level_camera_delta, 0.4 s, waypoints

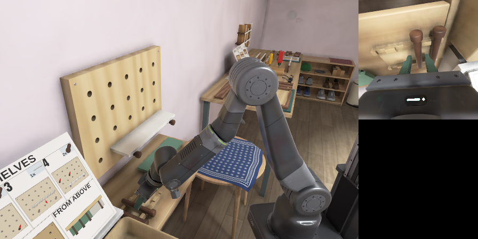R -129 695 656, -44 90 5, -43 -16 -89, 34. Base. Camera 743, 1 47 88, 100 -2 0

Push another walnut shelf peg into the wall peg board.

R489523502500501500500 B500500500
